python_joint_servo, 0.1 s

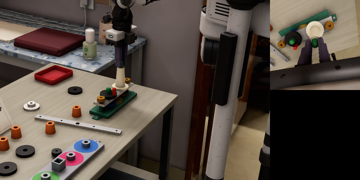R joints 63 107 -87 127 -75 82 56, 620 15 145, 0 0 -100, 12 -99 0, 15. Torso joints 622. Base. Camera -397 1015 716, 62 -66 -43, -71 -70 4
arm.servo_j([1.095, 1.862, -1.519, 2.213, -1.310, 1.438, 0.986])
arm.gripper.move(0.015)
torso.move(0.622)
base.move(0.000, 0.000, 0.000)

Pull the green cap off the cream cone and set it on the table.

arm.servo_j([1.100, 1.877, -1.485, 2.204, -1.278, 1.457, 0.977])
arm.gripper.move(0.000)
